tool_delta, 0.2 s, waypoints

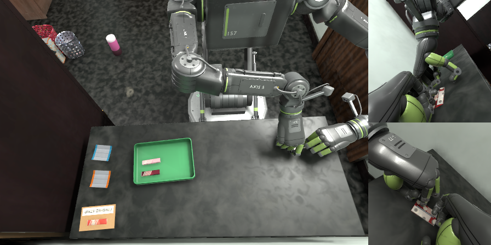R 288 733 282, 1 99 10, 13 10 -99, 29, tips 16 16 107, 16 76 107, 6 44 75, -9 40 66, -22 39 60. L 332 722 255, -58 80 -18, 76 61 23, 0, tips 21 -44 80, 17 -49 125, 6 -43 74, -10 -40 67, -22 -39 60. Base. Camera 1512, -8 89 45, 100 9 0

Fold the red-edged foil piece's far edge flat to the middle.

R500499498504499500506t500500500i497512506m500500500r500500500l500500500 L499505506499501500500t500499500i500501500m500500500r500500500l500500500 B500500500
